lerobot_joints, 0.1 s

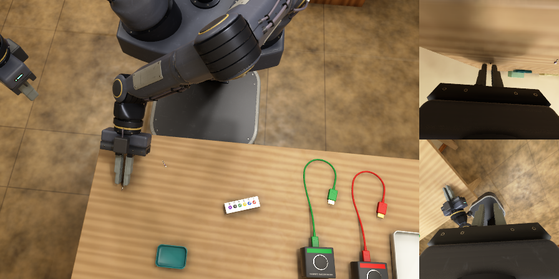R joints -22 8 -31 99 -17 72 27, 401 -321 1032, 0 0 -100, -51 -86 0, 20. L joints -29 76 23 95 52 -68 131, 517 -149 819, 84 -6 -53, 7 100 0, 10. Torso joints 479. Camera 709 87 1672, -35 -4 -94, -10 99 0
{"right_j1.pos": -22.0, "right_j2.pos": 7.5, "right_j3.pos": -30.7, "right_j4.pos": 98.7, "right_j5.pos": -16.8, "right_j6.pos": 72.3, "right_j7.pos": 27.1, "right_grip.pos": 19, "left_j1.pos": -28.8, "left_j2.pos": 75.8, "left_j3.pos": 22.9, "left_j4.pos": 95.2, "left_j5.pos": 52.3, "left_j6.pos": -68.5, "left_j7.pos": 131.4, "left_grip.pos": 9, "t1.pos": 478.8}

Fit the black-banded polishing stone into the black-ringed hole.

{"right_j1.pos": -22.0, "right_j2.pos": 7.5, "right_j3.pos": -30.7, "right_j4.pos": 98.7, "right_j5.pos": -16.9, "right_j6.pos": 72.3, "right_j7.pos": 27.1, "right_grip.pos": 19, "left_j1.pos": -29.0, "left_j2.pos": 74.2, "left_j3.pos": 23.6, "left_j4.pos": 95.6, "left_j5.pos": 53.6, "left_j6.pos": -68.4, "left_j7.pos": 130.2, "left_grip.pos": 18, "t1.pos": 478.8}
